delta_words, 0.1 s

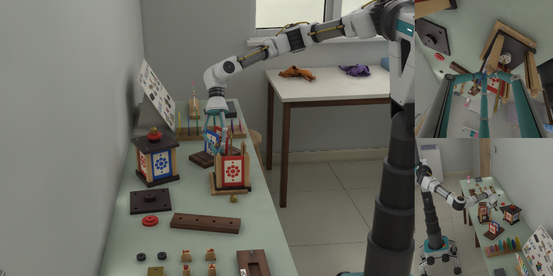R 19 737 1560, 0 80 -60, 100 -1 0, 1, tips 0 -8 199, 7 3 199, -4 3 198. Base. Camera 872, -1 40 92, 100 3 0

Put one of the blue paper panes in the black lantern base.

R down 2 away 1 tipaway 0 close 1t499511496i498494498m506491496 B500500500
